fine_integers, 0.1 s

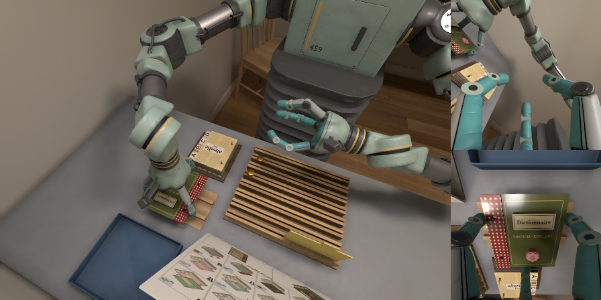R 600 -218 51, -1 0 -100, -43 -90 0, 133, tips 0 -76 147, 65 36 147, -63 36 147. L 384 -46 216, 6 -100 -2, 0 -2 100, 65, tips 0 40 147, 35 -20 147, -35 -20 147. Base. Camera 770 4 588, -53 -26 -81, -47 88 2
60046,-21840,5147,30610,-6985,-83,13267,0,-7600,14662,6474,3642,14738,-6346,3551,14711,38374,-4600,21609,15906,519,501,6459,0,4012,14652,3506,-2044,14681,-3491,-1993,14669,0,0,0

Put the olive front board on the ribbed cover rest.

60603,-21940,2764,30593,-7104,51,11728,100,-6983,14876,5822,3069,14937,-6096,3289,14780,38359,-4611,21602,15906,518,498,6524,0,4018,14649,3455,-2079,14681,-3498,-2007,14664,-1,-1,-1
